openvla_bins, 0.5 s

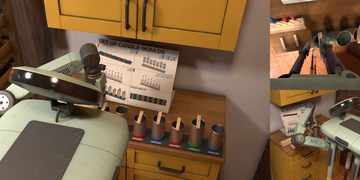R -158 41 1362, 4 70 71, 92 25 -30, 29. Camera 1017, 3 -80 -60

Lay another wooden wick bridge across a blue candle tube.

89 129 143 122 185 174 178
